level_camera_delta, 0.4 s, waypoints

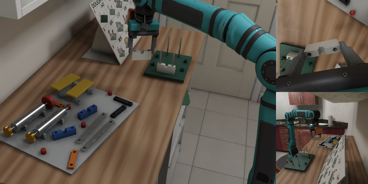R 52 637 1261, -1 100 -1, -98 -1 -22, 78. Camera 807, 3 55 84, 100 -6 0

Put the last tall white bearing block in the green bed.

R587487644500536499490
